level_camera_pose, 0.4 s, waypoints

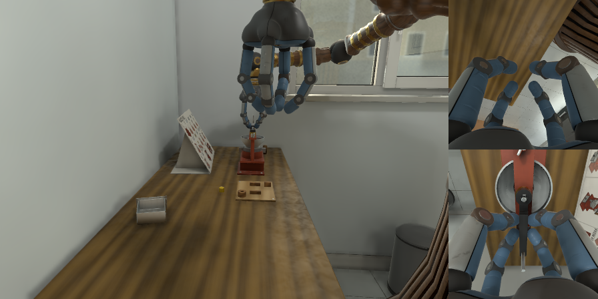R 135 220 1364, 0 100 -4, -64 3 77, 24, tips 0 -22 178, 22 2 178, 2 22 178, -21 -2 178. L 100 53 585, 0 100 0, 42 0 91, 36, tips 0 28 179, 27 0 179, 0 -27 179, -27 0 179. Base. Camera 420, 0 24 97, 100 0 0
R534555591500600496436503577024t500500500i500500500m500500500r500500500 L525513396500600500542500591036t500500500i500500500m500500500r500500500 B500500500

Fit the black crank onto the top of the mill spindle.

R534555591500600496436503577040t500493500i509498500m499508500r491501500 L525513396500600500542500591035t500499500i500500501m500500501r500500501
